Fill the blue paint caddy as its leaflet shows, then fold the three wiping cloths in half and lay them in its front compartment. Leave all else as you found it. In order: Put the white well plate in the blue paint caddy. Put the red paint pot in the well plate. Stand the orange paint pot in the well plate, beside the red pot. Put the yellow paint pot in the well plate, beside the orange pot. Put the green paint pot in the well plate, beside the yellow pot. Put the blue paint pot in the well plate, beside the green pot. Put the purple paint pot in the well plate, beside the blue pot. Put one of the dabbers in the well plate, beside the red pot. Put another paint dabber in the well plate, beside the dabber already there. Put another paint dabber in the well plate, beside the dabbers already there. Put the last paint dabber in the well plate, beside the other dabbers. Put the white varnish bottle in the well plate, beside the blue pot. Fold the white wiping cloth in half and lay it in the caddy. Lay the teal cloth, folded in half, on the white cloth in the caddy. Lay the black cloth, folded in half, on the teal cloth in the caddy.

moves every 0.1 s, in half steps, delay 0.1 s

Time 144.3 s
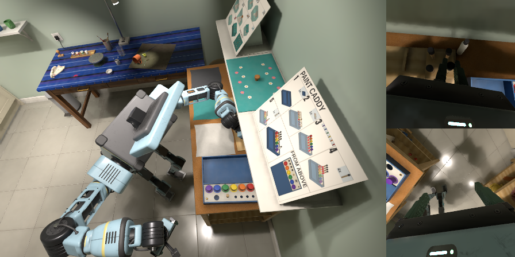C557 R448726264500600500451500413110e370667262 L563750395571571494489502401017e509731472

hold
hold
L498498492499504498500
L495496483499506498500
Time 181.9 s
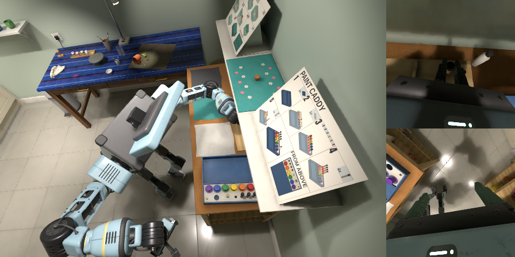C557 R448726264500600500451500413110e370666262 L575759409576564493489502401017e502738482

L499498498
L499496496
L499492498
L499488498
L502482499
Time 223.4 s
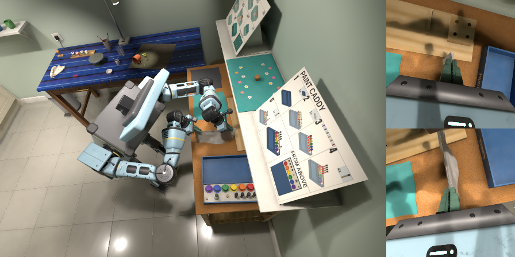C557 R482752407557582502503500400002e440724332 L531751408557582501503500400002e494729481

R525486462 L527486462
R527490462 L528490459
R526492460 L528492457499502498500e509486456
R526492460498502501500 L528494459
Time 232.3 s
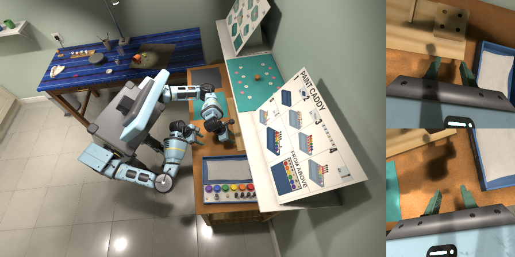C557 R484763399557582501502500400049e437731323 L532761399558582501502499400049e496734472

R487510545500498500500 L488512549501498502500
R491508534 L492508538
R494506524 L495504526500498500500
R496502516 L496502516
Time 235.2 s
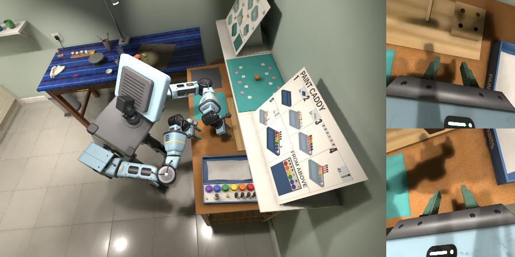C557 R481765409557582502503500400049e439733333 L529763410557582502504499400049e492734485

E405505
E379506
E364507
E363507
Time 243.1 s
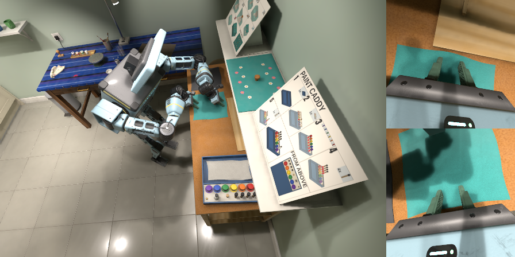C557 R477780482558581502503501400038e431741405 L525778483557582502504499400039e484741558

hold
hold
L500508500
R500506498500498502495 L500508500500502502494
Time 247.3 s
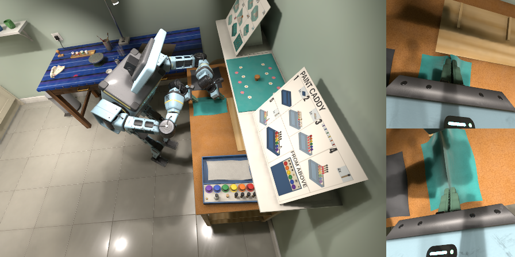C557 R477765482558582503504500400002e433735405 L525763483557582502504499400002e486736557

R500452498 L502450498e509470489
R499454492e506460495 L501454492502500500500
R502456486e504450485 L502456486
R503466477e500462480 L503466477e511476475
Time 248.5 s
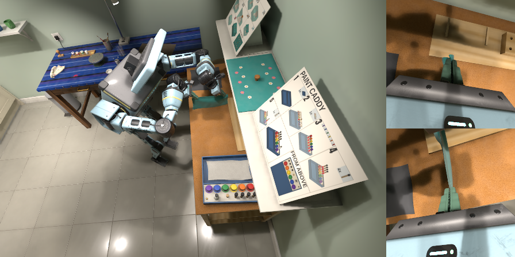C557 R478748473557582502503500400002e434721399 L526746474557582502503500400002e491722547

hold
hold
hold
hold
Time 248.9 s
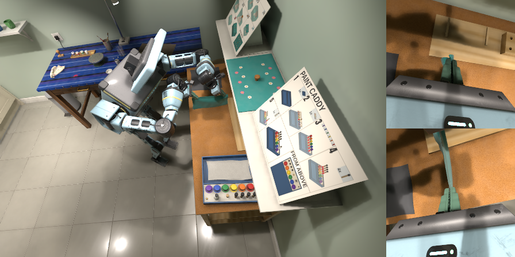C557 R478748473557582502503500400002e434721399 L526746474557582502503500400002e491722547

hold
hold
hold
hold
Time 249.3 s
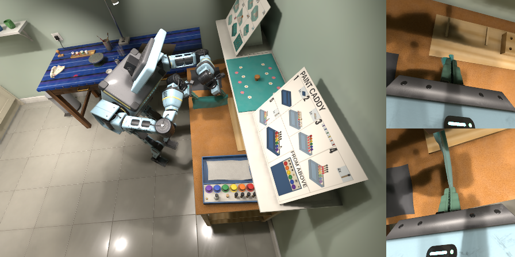C557 R478748473557582502503500400002e434721399 L526746474557582502503500400002e491722547

hold
hold
hold
hold
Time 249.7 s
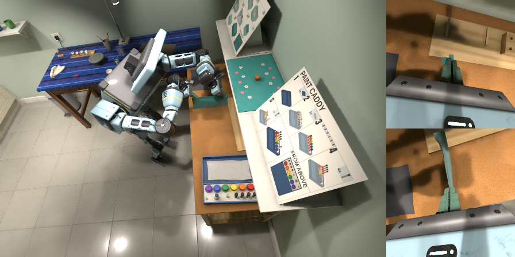C557 R478748473557582502503500400002e434721399 L526746474557582502503500400002e491722547

hold
B501499500
B502496500
B505492500
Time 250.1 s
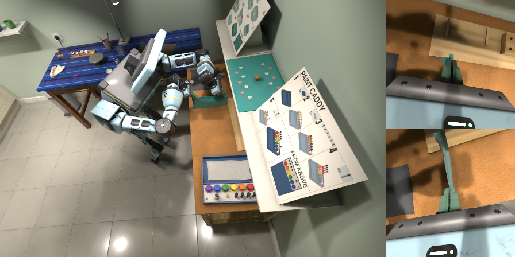C557 R478748473557582501503500400002e434721399 L526746474557582502503500400002e491722547

B508487500
B511482499
B514478499
B517474499
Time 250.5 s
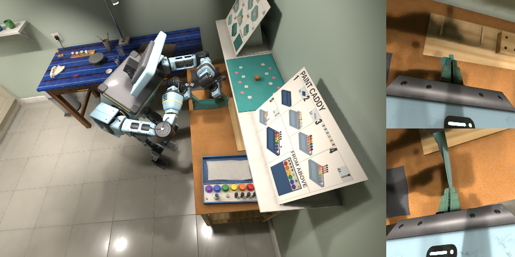C557 R479748465557582501503500400002e434721393 L526746466557582502503500400002e491722541

B519471500
B520468499
B522465499
B523463499
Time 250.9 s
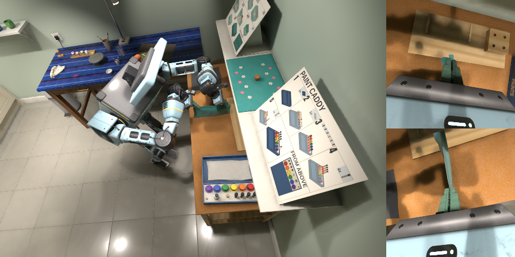C557 R480748450557582501503500400002e436721378 L528746451557582502503500400002e493722526

B523463499
B524463499
B524463499
B523463500
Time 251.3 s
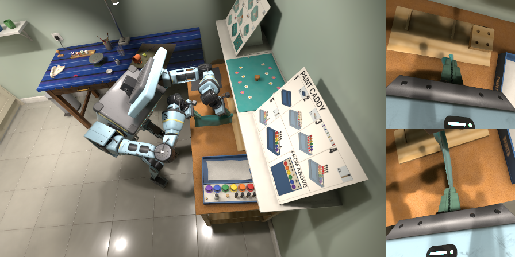C557 R482748433557582501502500400002e437721359 L529746434557582502503500400002e495722507

B522464499
B521466499
B520469499
B518473500
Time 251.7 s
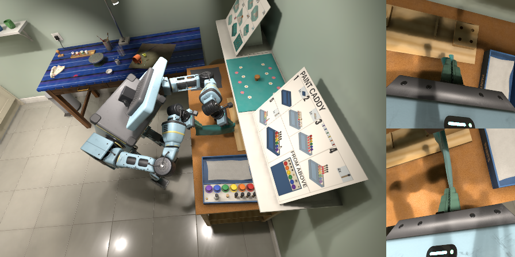C557 R483748412557582501502500400002e438721340 L531746413557582501502500400002e497722489

B515476500
B512480499
B510484499
B507488500
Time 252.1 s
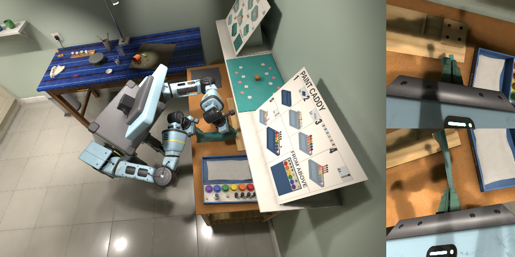C557 R485748402557582501502500400002e439721328 L532746402557582501502500400002e498722476

B504493500
hold
hold
hold
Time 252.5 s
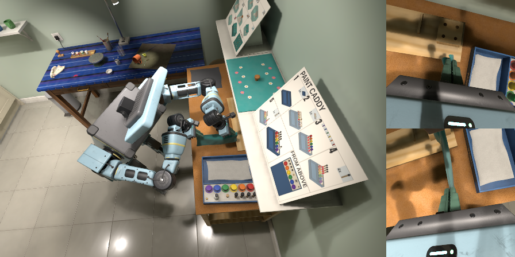C557 R485748397557582501502500400002e440721324 L532746398557582501502500400002e498722472

hold
hold
hold
hold
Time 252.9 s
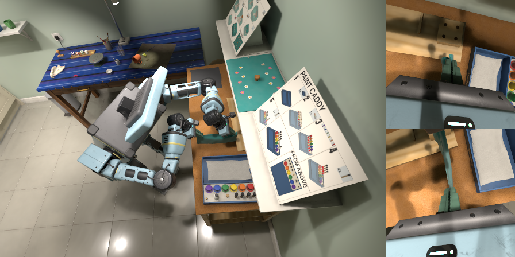C557 R485748398557582501502500400002e440721324 L533746398557582501502500400002e498722472

hold
hold
hold
hold
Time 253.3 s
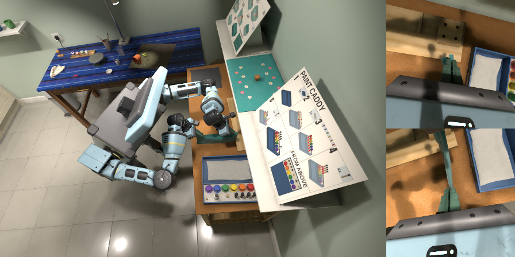C557 R485748398557582501502500400002e440721324 L533746398557582501502500400002e498722472

hold
hold
hold
hold
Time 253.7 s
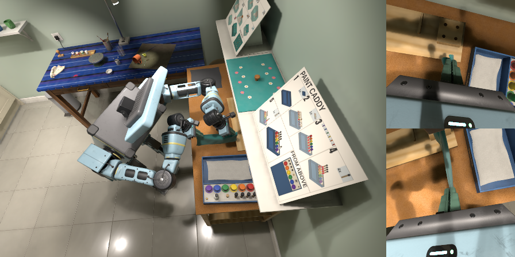C557 R485748398557582501502500400002e440721324 L533746398557582501502500400002e498722472

hold
hold
hold
hold
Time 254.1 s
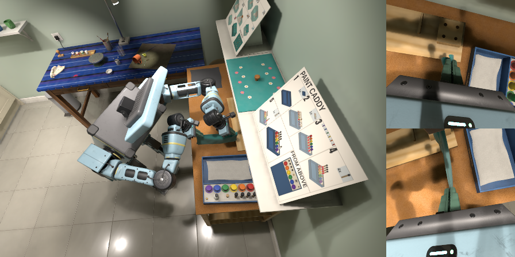C557 R485748398557582501502500400002e440721324 L533746398557582501502500400002e498722472

hold
hold
hold
hold
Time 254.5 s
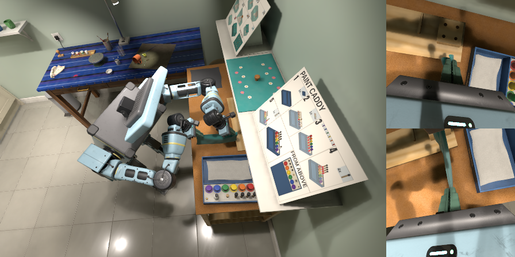C557 R485748398557582501502500400002e440721324 L533746398557582501502500400002e498722472

hold
hold
hold
hold
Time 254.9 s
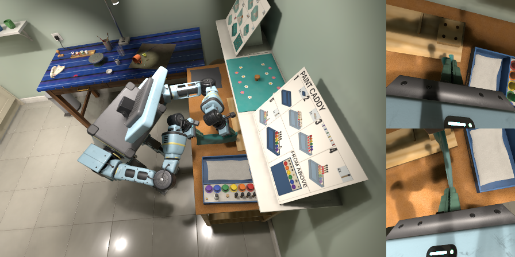C557 R485748398557582501502500400002e440721324 L533746398557582501502500400002e498722472

hold
hold
R504500498 L504500498
R507498495 L507498493
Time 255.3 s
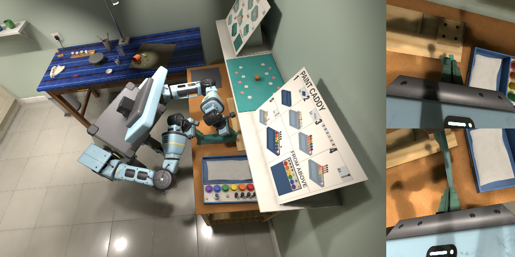C557 R485748398557582501502500400002e440721324 L533746398557582501502500400002e498722472

R511498491 L513498488
R514498486 L516498486
R520498483 L520498481
R524496481500502500500 L524496479
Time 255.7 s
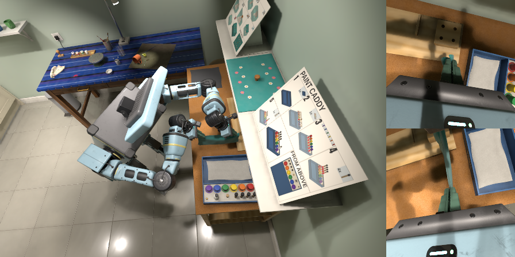C557 R487748396557582501502500400002e439721323 L535746396557582501502500400002e499722470

R528496478 L529496474500502498500
R531496476 L533496472
R531496472 L532496470
R528496470502500500500 L530496466
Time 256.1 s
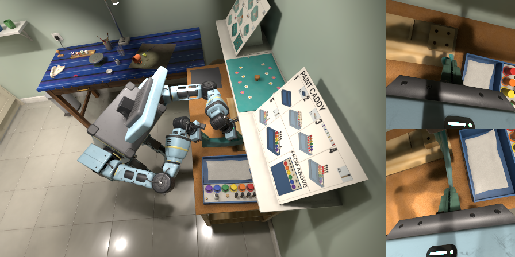C557 R494747391557582500501500400002e439721320 L542745390557582501501500400002e499721464

R522500467 L524500463498502498500
R515504462500502500500 L517504462
R509506459 L509506459e501494460
R505508457e485502464 L503508457e500492456
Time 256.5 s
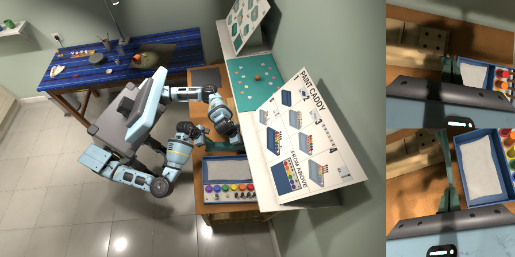C557 R498747384557582501501500400002e437722316 L546745383558582500500499400002e500721456

R501510458e483504462 L500512456
R499512458e481508460 L501514458
R501518458500500500500 L501518460
R501522460 L501522462
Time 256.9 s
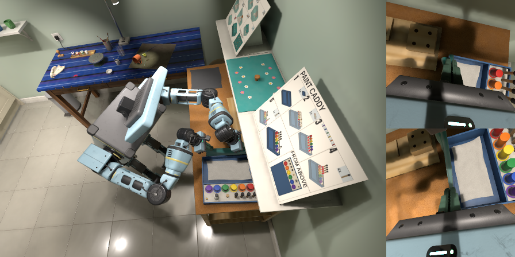C557 R499750374557582501500500400002e434723308 L546748373558582500500499400002e499720448

R499524464 L499526462
R500526466 L499526464
R499528464 L500526466
R499528464 L500528466
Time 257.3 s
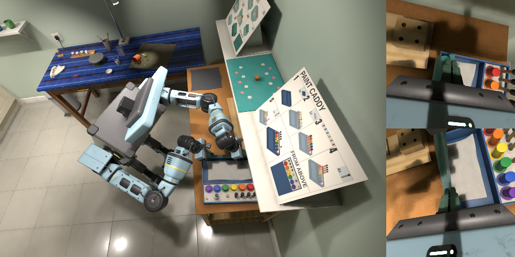C557 R499755366557582501500500400002e430727302 L546753365558582500501499400002e498722440

R500528466 L500528466
R502528466 L500528466
R502528466 L500528466
R500528466 L499528464
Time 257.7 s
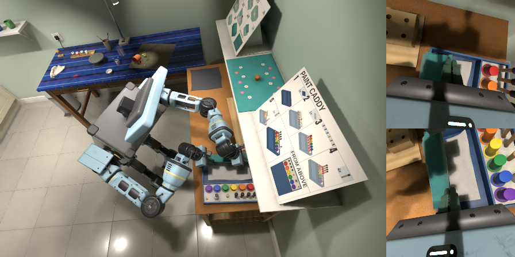C557 R499760359557582501500500400002e426730296 L546758358558582500501499400002e496725433

R499528464e476510473 L501526464
R499528464 L500528466
R502528466 L500528468
R500528468 L500528468
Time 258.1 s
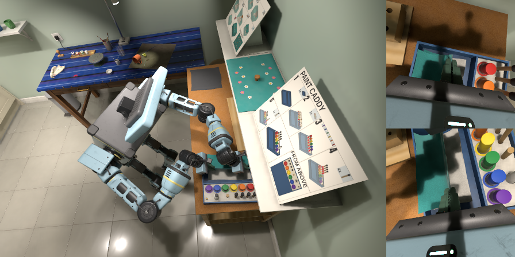C557 R498767351557582501501500400002e421733291 L546765350558582500500500400002e493727425

R500526470 L500526470
R501522474 L499524474
R501520478 L499518478
R500516482 L500516482
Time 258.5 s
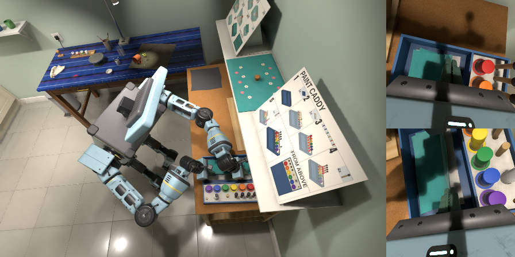C557 R499772345557582501501500400002e417736288 L546770344558582500500500400002e489729417

R500512488 L500512486
R501508490 L501508492
hold
hold
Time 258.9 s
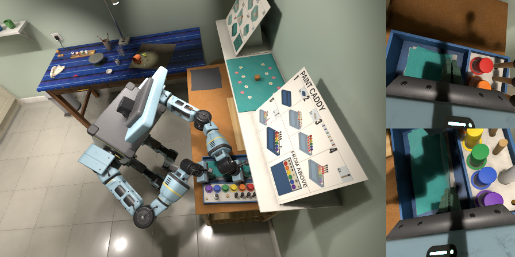C557 R499775342557582501501500400002e415738286 L546773341558582500500499400002e487729414

L500500500
hold
R500500500500500500514 L500500498500500500514
R500500498 L501500496
R499500494 L501500494
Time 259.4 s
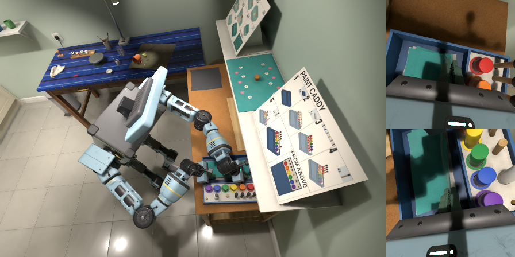C557 R499775342557582501500500400004e415738286 L546773341558582500500499400006e487729413

R499498494 L501500494
R499498494 L501500494
hold
L500498498
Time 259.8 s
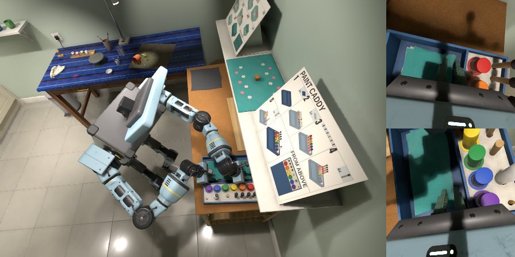C557 R499775341557582501500500400016e414737286 L547773340558582500500499400016e486729412

R500492498 L500492498
R499484494500500500503 L499484494500498502503
R499472494 L499472494
R499464496500500498507e503476494 L499462496500500500507e501472494
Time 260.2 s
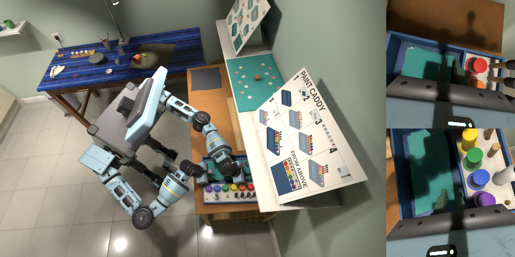C557 R498772340557582501500501400019e414737285 L547771339557582500501500400019e485728410

R501454504 L501454504
R500450516500502500505 L500450514500502500505
R501462542500508498500 L497464527500510502500
R502480566499516496505 L499480538500516502505
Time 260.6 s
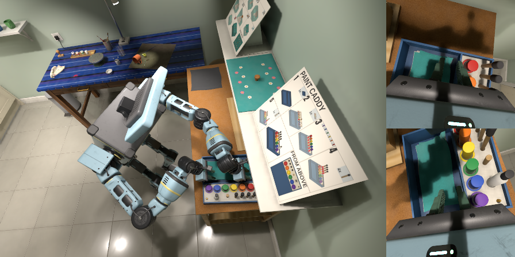C557 R499764341558582500500500400029e416732285 L546762340557582500500499400029e487723412

R504494578499520496500 L500494546500518500500
R504496578499520496504e553492566 L498498549500520500505
R502498576500520496500 L496500549500520500500
R502498578500520496505 L494498547500520500504
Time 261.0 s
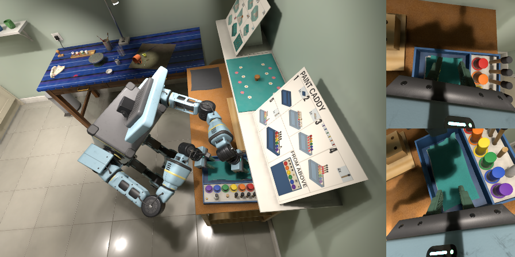C557 R499761356559580492487500401038e426730297 L546759349557582492487500401039e494724427

R502498578499518496500 L494498547500518502500
R502498576498518496504 L496500547500518502504
R501498568498516496500 L497500543500516500500e510500563
R502498562499514496500 L499498536500514500500
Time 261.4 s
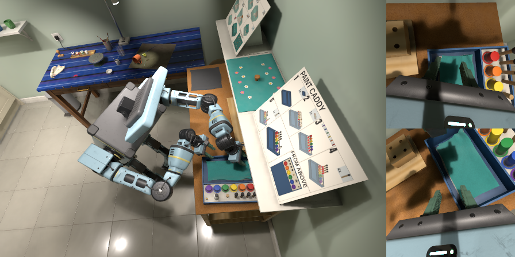C557 R500761375560578482472499404047e435730313 L545759360555582484472499404047e498726442

R500498550499512496500 L498498529500512500500
R499500540500510498503 L497500525500510500503
R500498530500508498500 L498500518500508502500
R501500522500506498500e507490527 L500500512500506502500
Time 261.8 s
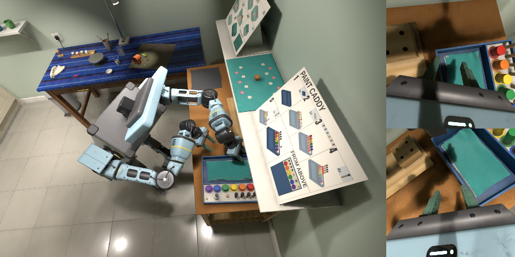C557 R500760384560577477464500407050e439730326 L544759366554582479465500407050e499726452

R502500512e503492512 L499500506
hold
L500500500
hold
hold
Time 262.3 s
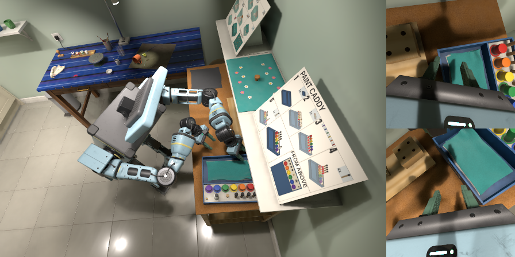C557 R500760387560576475462500408050e440729330 L544758368552582478462499407050e499727454

B499502501
B497505503
B496508505
B494511507
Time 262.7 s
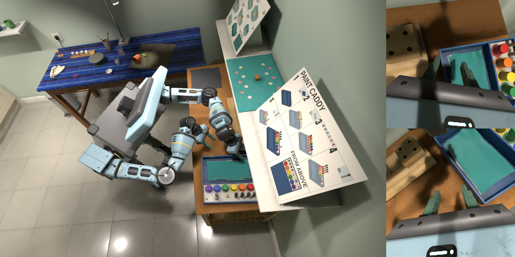C557 R500760389560576476462500407050e440729331 L544758370553582478463500407050e499727456

R500500500 B492515509
B491518511
B489521512
B487523514
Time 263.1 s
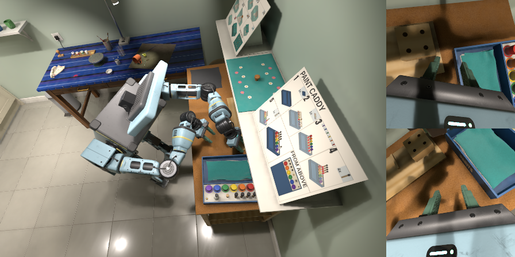C557 R501760400561576477465500406050e442729339 L546758383553582480465499406050e498727466

B486526516
B485528518
B484530519
B483532519
